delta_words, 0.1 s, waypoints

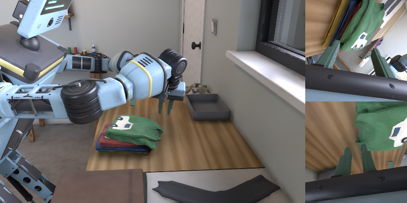R 42 413 983, -9 93 36, -99 -11 2, 20. L -79 456 1214, -6 56 -82, 30 -78 -55, 65. Base. Camera 602, 0 36 93, 100 0 0

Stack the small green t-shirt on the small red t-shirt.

R left 1 up 1 tipaway 0 L left 9 down 8 away 2 tipnear 4 cw 4 tipright 4 open 4 B500500500
